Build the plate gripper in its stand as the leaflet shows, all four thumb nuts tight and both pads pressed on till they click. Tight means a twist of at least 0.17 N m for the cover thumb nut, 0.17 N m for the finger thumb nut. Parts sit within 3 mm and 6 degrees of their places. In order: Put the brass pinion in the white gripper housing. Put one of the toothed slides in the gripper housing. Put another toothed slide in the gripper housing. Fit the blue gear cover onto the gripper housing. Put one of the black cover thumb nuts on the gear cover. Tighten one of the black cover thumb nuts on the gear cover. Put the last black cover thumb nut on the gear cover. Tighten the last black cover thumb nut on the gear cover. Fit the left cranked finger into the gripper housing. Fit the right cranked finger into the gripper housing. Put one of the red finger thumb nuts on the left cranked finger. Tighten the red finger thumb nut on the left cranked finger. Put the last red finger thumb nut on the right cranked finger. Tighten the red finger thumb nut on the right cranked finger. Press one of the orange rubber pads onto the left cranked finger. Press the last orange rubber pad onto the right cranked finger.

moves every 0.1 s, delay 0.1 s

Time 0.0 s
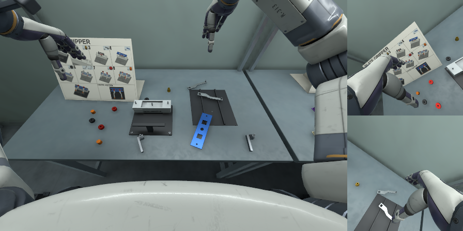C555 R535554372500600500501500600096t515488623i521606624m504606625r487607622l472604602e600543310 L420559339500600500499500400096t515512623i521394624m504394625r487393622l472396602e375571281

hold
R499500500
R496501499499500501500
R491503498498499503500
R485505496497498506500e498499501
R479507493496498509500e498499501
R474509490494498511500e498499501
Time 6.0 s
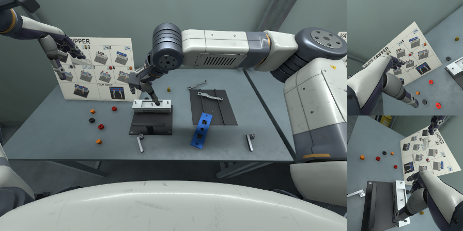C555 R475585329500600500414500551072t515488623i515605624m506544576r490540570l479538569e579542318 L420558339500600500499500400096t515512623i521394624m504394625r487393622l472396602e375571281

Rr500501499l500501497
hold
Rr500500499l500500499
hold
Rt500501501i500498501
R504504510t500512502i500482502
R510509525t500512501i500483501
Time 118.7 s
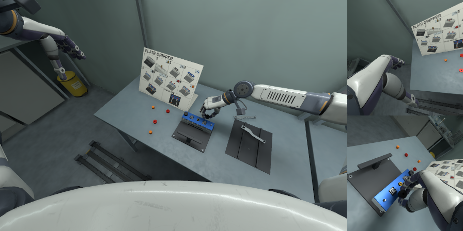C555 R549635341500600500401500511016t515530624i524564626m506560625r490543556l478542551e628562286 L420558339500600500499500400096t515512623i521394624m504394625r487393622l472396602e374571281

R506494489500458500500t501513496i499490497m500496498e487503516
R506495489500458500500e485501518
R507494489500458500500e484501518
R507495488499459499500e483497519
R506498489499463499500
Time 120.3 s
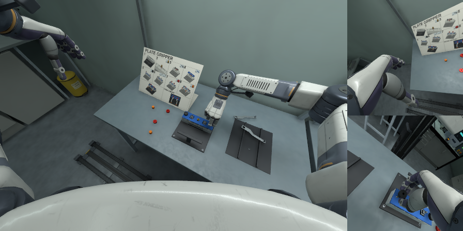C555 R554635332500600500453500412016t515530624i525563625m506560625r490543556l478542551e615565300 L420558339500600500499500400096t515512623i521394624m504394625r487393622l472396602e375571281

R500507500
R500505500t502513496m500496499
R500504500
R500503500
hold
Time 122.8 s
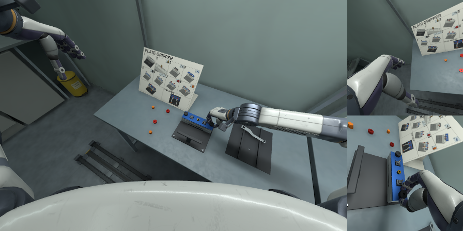C555 R555640332501600499454501589017t513530624i523563625m506561626r490543556l478542551e636566271 L420558339500600500499500400096t515512623i521394624m504394625r487393622l472396602e374571281

R498501499501553500500e480524529
R498500499501557500500
R498500500500560500500
R498500500500551499500e464526536
R498500500500530499500
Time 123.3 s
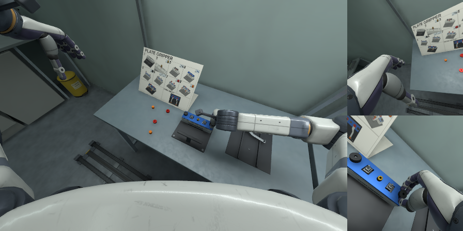C555 R555640332499600500546501589017t516530624i523563625m506560625r490543556l478542551e625578284 L420558339500600500499500400096t515512623i521394624m504394625r487393622l472396602e374571281

R498500500500511499500
hold
Rt503514496i498489497m500497499
Rt502512497i499491497
Rt501505499i500496499m500499500
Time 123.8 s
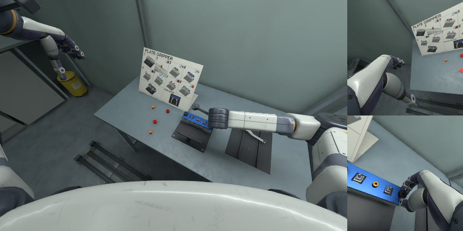C555 R555640332500600500560500580017t516530624i523563626m506561625r490543556l478542551e620582290 L420558339500600500499500400096t515512623i521394624m504394625r487393622l472396602e374571281

Rt500499500i500501500m500501500
Rt501497500i500503500m500503500
Rt501495500i500505500m500505500
Rt500493500i500506500m500509500r500500503l500499501
Rt499496500i500504500m500509499r500499504l500498505
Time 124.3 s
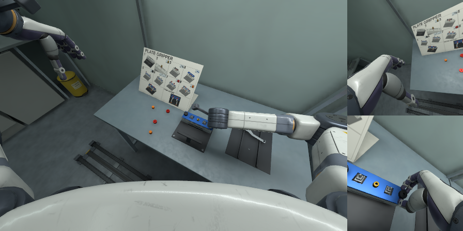C555 R555640332500600500560500580025t516526625i524568626m506565626r490543556l478542551e620582290 L420558339500600500499500400096t515512623i521394624m504394625r487393622l472396602e374571281

Ri500501500m500505500r500498507l500499504
R501500500m501500500l500499503
R504500505t500501500r500500503l500500502
R507499510r500500502
R504499513r500500502l501500502
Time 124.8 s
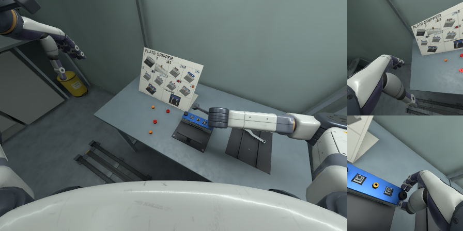C555 R556640333500600500560500580032t515523625i524570626m507570625r490541563l478540556e620582290 L420558339500600500499500400096t515512623i521394624m504394625r487393622l472396602e374571281

R499499512
R498500513t501506499r500499502l500500502
R500500514t502509499l500500502
R505500512t502511499
R510500509t500513498
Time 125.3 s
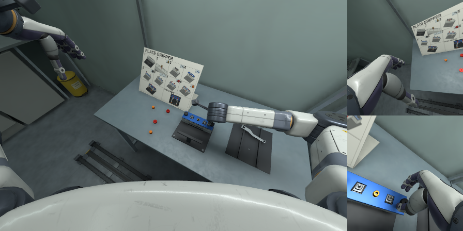C555 R556640339500600500560500580038t517517625i524570626m507570625r490540566l478540559e619582291 L420559339500600500499500400096t515512623i521394624m504394625r487393622l472396602e375571281

R513500504t498514498
R515500499t496512498l500499500
R514500493t493507499
R511501490t492501499
R505501488t494496500
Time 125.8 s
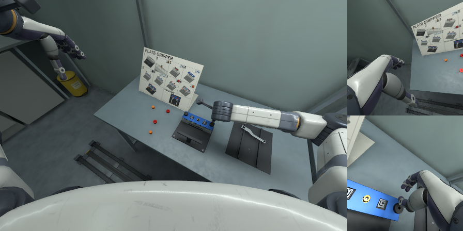C555 R561640339500600500560500580021t517534623i524570626m507570625r490540566l478539559e622580288 L420559339500600500499500400096t515512623i521394624m504394625r487393622l472396602e374571281

R500501488t496493501
R495500490t498492502e499498502
R491500493t500491502e495500506
R489500498t502492502
R487500501t504492501
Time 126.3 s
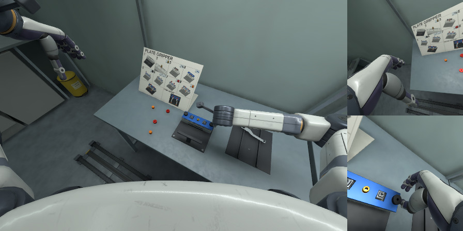C555 R559640334500600500560500580028t508526623i524570626m507570625r490540566l478539559e622580287 L420558339500600500499500400096t515512623i521394624m504394625r487393622l472396602e374571281

R488500506t507494501
R489500510t509497501
R494500513t510501501
R499499515t509505500
R505499513t506508500
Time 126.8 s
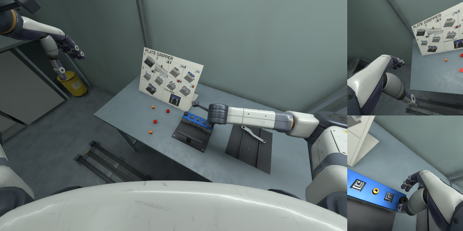C555 R556641337500600500560500580040t515515625i524570626m507570625r490540566l478539559e619582291 L420558339500600500499500400096t515512623i521394624m504394625r487393622l472396602e375571281

R509499509t503510499
R512500503t499510499
R513500499t496508499
R512500495t494506499
R512500491t492505499
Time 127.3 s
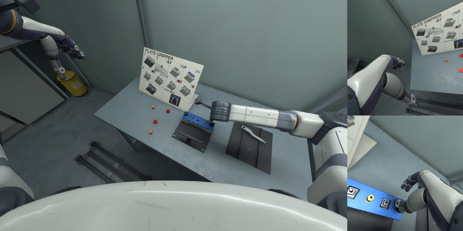C555 R559640339500600500560500580030t526525624i524570626m507570625r490540566l478539559e621581289 L420559339500600500499500400096t515512623i521394624m504394625r487393622l472396602e375571281

R508501488t490501500
R503501486t488495501
R496502487t488491501
R491502490t490487502
R487502496t495486502
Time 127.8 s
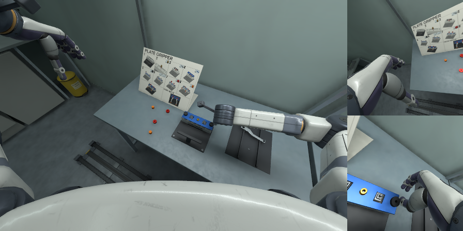C555 R561640335500600500560500580023t511532622i524570626m507570625r490540566l478539559e623580286 L420558339500600500499500400096t515512623i521394624m504394625r487393622l472396602e374571281

R487500502t500490501e491502510
R489500506t504493501e490501511
R491500509t506497501e491500510
R495500511t508501501
R498499513t509505501
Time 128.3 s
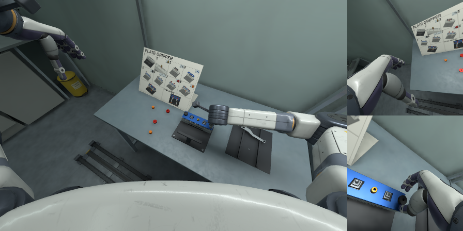C555 R556641336500600500560500580040t507515624i524570626m507570625r490540566l478539559e620582290 L420558339500600500499500400096t515512623i521394624m504394625r487393622l472396602e374571281

R504500512t509509500
R509500510t508512499
R513500506t504514499
R515500501t500515498
R514500496t495514498
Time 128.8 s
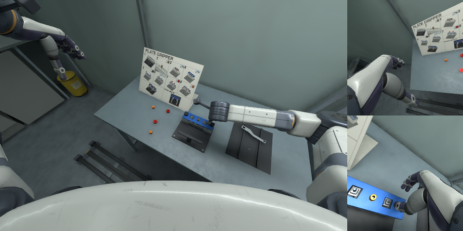C555 R558641340500600500560500580035t523520625i524570626m507570625r490540566l478539559e620581290 L420559339500600500499500400096t515512623i521394624m504394625r487393622l472396602e375571281

R512500491
R508500488
R503501486t489498501
R497502488t490493502
R492502491t491490502
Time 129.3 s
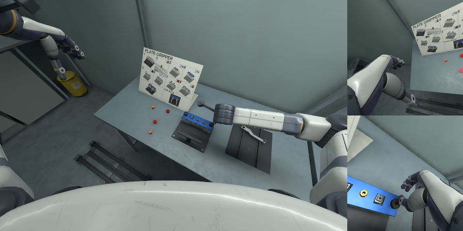C555 R561640336500600500560500580018t516537622i524570626m507570625r490540566l478539559e623580286 L420558339500600500499500400096t515512623i521394624m504394625r487393622l472396602e374571281

R488501496t495487502
R486501501t499486502
R487501505t504487502
R489500509t508491502
R494500512t511496502e493498509
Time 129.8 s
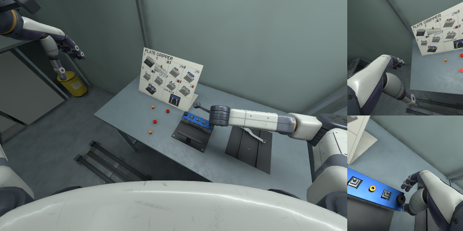C555 R557641335500600500560500580036t505519624i524570626m507570625r490540566l478539559e620582289 L420558339500600500499500400096t515512623i521394624m504394625r487393622l472396602e374571281

R498500514t512502501
R504500512t510507500
R509500509t507511500
R512500504t502511499
R514500500t498512499
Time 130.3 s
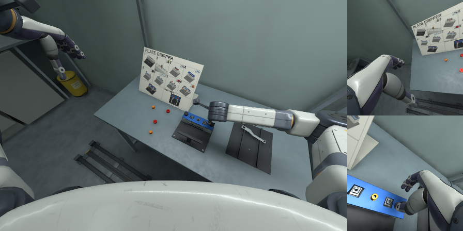C555 R557641339500600500560500580039t522516625i524570626m507570625r490540566l478539559e620581291 L420558339500600500499500400096t515512623i521394624m504394625r487393622l472396602e375571281

R513500495t495510499
R512500491t493508499
R509501488
R505501486t488499500
R498501487t486493501
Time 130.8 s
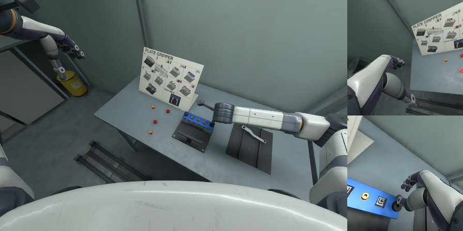C555 R561640337500600501560500580019t524535622i524570626m507570625r490540566l478539559e623580286 L420558339500600500499500400096t515512623i521394624m504394625r487393622l472396602e375571280

R492502490t487488502
R487502495t490485502
R485502500t496485502
R483501501t501487502
R481500500t506491502
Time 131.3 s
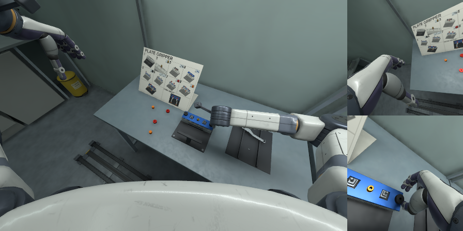C555 R557641334500600500560500580032t504523623i524570626m507570625r490540566l478539559e621582288 L420558339500600500499500400096t515512623i521394624m504394625r487393622l472396602e374571281

R488499496t509496502e492501508
R500498492t507503501
R505498492t505506500
hold
hold
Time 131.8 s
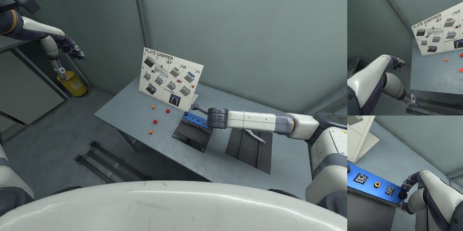C555 R555640332500600500560500580033t514522625i524570626m507570625r490540566l478539559e619582290 L420559339500600500499500400096t515512623i521394624m504394625r487393622l472396602e374571281

hold
hold
hold
R500499499
R501497500
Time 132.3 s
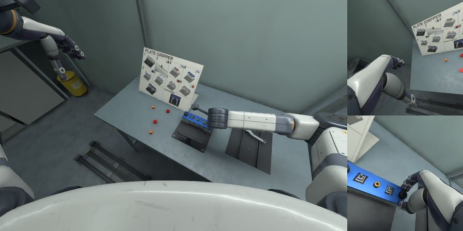C555 R555641332500600500560500580032t515523625i524570626m507570625r490540566l478539559e619582290 L420559339500600500499500400096t515512623i521394624m504394625r487393622l472396602e375571281

R500495500
R500493500500496500500
R500494500500477500500
R501496501500456500500
R502498500500445500500e536471461
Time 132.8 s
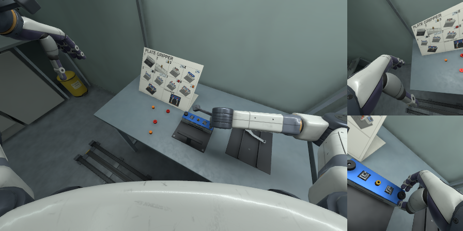C555 R555638332500600500543500590032t515523625i524570626m507570625r490540566l478539559e622580288 L420559339500600500499500400096t515512623i521394624m504394625r487393622l472396602e375571280

R501498499500442500500
R500499500500446500500
R500500500500450501500e515476477
R500500501500455501500
R500499501500461501500
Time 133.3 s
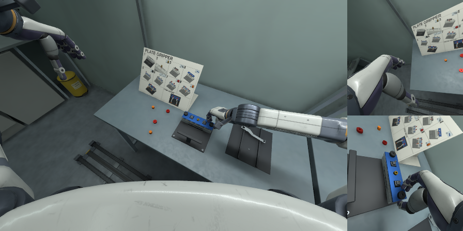C555 R555638332502600499454501589032t515523625i524570626m507570625r490540566l478539559e635568272 L420559339500600500499500400096t515512623i521394624m504394625r487393622l472396602e374571281

R500499501500465501500
R501499501500466501500
R501500501500466501500
R500500501500466501500
R499500501500467501500
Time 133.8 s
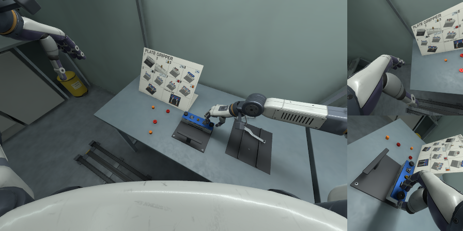C555 R555638332501600500411501546032t515523625i524570626m507570625r490540566l478539559e636561273 L420559339500600500499500400096t515512623i521394624m504394625r487393622l472396602e374571281

R499500500500462500500e491513515
R499500499500452500500
R499500499499445500500
R499500500499441500500
R499501500500440500500e467505542
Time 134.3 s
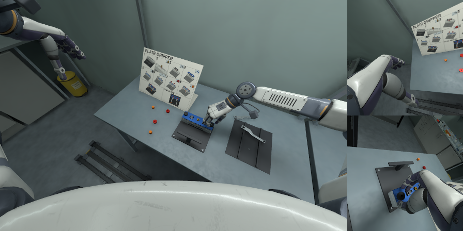C555 R555638332500600500405500470032t515523625i524570626m507570625r490540566l478539559e629567283 L420559339500600500499500400096t515512623i521394624m504394625r487393622l472396602e374571281

R499503500500440500500
R500505501500451499500
R500509500499473499500
R501510500
R502506499500499499500
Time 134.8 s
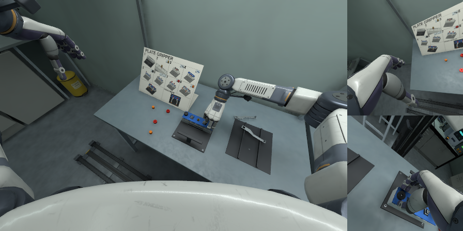C555 R555640332500600500452500412032t515523625i524570626m507570625r490540566l478539559e616569299 L420559339500600500499500400096t515512623i521394624m504394625r487393622l472396602e375571281

hold
hold
hold
Rt500505500i500495500m500495500
Rt500506500i500494500
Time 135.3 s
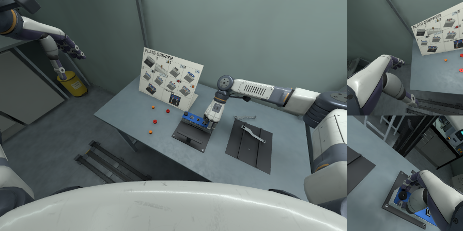C555 R555641332500600500452500412031t515523625i524570626m507570625r490540566l478539559e615570299 L420558339500600500499500400096t515512623i521394624m504394625r487393622l472396602e375571281

R500500500i500494500m500495500
Rt500501500i500494500m500495500
Ri500494500m500495500
Ri500494500m500495500
Rt501506499i500498499m499499499
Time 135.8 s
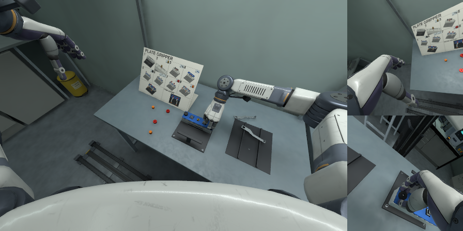C555 R555641332500600500452500412021t515526625i524561626m507562626r490540566l478539559e615570299 L420558339500600500499500400096t515512623i521394624m504394625r487393622l472396602e374571281

Rt501512497i499496498m499498498r500501498l501501499
Rt501517495i499494497m499495497r500500497l501501497
Rt501517495i498493497r500500497
R499500500500502500500i498492498m500494498r500500497l501500497
R499500500500520500500t501515496r500500497e512498489
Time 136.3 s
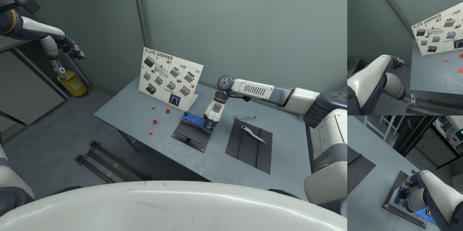C555 R555641332500600500452500412018t515529624i524561625m506562625r490540563l479540557e615570299 L420558339500600500499500400096t515512623i521394624m504394625r487393622l472396602e374571281

R499499500501541501500r500500497l500500498
R499499500501553501500i499491497r500500497l500500498
R500500501501556501500e532496462
R500500501500557500500r500501497l500501498
R500500501500556500500
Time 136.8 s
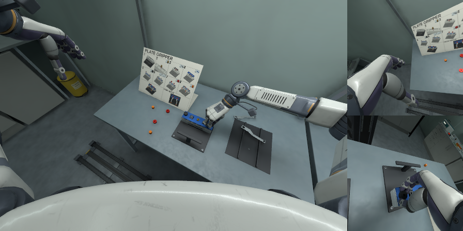C555 R554641332501600500405501469017t513529624i524561626m506561625r491540559l479540554e626569287 L420558339500600500499500400096t515512623i521394624m504394625r487393622l472396602e374571281

R500500501500550501500e519489471
R500500501501541501500t503515496r499501498l500501498
R500500501501537501500
R500500501500536500500e507502485
R499500500500535500500t504515496r500502499e505513485
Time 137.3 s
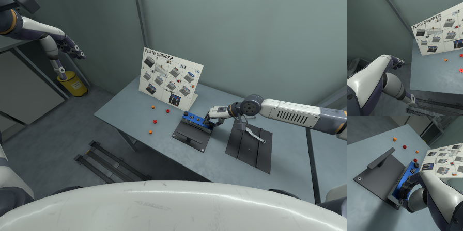C555 R555641332500600501411500545017t513529624i524560625m506561625r490541556l478541551e635565274 L420558339500600500499500400096t515512623i521394624m504394625r487393622l472396602e374571281

R500500500500536500500
R500500500500538500500e500519492
R500500500500541500500
R500500500500544500500
R500500500500549500500
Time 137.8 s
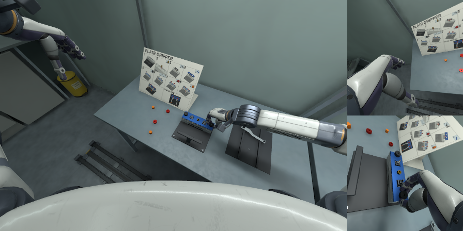C555 R555641332500600500464500593017t513529624i524560625m506562625r490543556l478541551e635574270 L420559339500600500499500400096t515512623i521394624m504394625r487393622l472396602e374571281

R500500500500554500500t505515496m500493497
R500500500500556499500e470532534
R500500500500555499500
R499500500500537499500
R499500499500517499500
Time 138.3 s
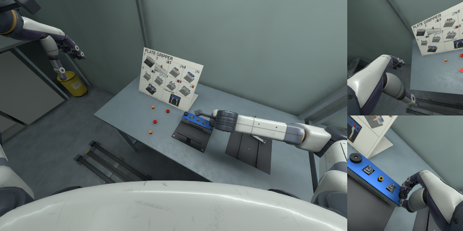C555 R555641332499600501544500590017t514529624i524560625m506562625r490543556l478541551e625586280 L420559339500600500499500400096t515512623i521394624m504394625r487393622l472396602e374571281

hold
hold
Rt506515496i497491497
R500499500t503508498i498495498m500496498
R500498500t500501500i500499500m500499500
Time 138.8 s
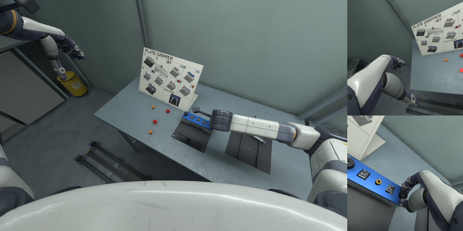C555 R555641332500600501550499586017t514529624i524561626m506562625r490543556l478541551e621589283 L420559339500600500499500400096t515512623i521394624m504394625r487393622l472396602e374571281

R500496500t500498500i501502500m500502500
R500493500t500496500i501504500m500504500
R499492500500490500500t501494500i500509500m500507500r500499502l500499501
R500493500499469500500m500507500r500498504l500499503e522477483
R501495500499452499500t501498500i499505500m500504500l500498506e533467471
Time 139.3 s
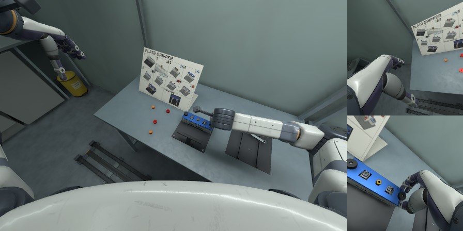C555 R555639332500600501542499591029t514524625i525568626m506568625r490542557l478541551e622588283 L420559339500600500499500400096t515512623i521394624m504394625r487393622l472396602e375571281

R501497499500445500500r500499506l501499505e532465466
R501499499500445500500t501501500i499500500l500500502
R501500499500450501500r500500504l500500502
R500500501500454501500l500500502e511476488
R500500501500458501500r500500502
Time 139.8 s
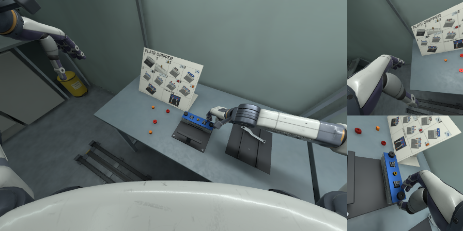C555 R554638332501600500448501585032t515523625i523570626m506570625r490541564l478539558e636571269 L420558339500600500499500400096t515512623i521394624m504394625r487393622l472396602e374571281

R501499502500462501500l501500502
R501500501500463501500r500499501
R500500500500463501500r500499501
R500500500500462500500
R499500500500461500500
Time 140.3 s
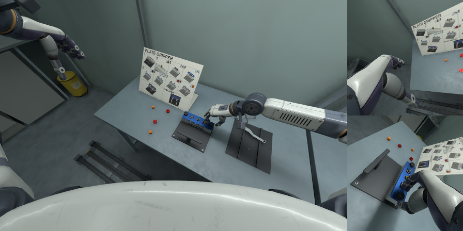C555 R555637332500600500409500542032t515523625i523570626m506570625r490540566l479539559e636567271 L420558339500600500499500400096t515512623i521394624m504394625r487393622l472396602e374571281

R499500500500455500500
R499500500500448500500
R499500500500444500500
R499500500499443500500
R500502500499443500500
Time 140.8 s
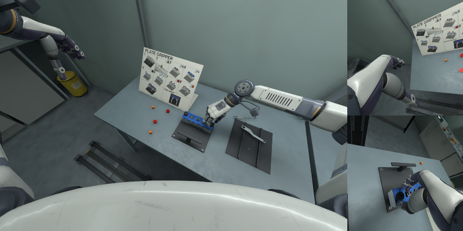C555 R554637332500600501409500459032t515523625i523570626m506570625r490540566l479539559e628571284 L420558339500600500499500400096t515512623i521394624m504394625r487393622l472396602e374571281

R500503500500444499500e465504538
R500507500500461499500
R500510500500482499500
R501509500
hold
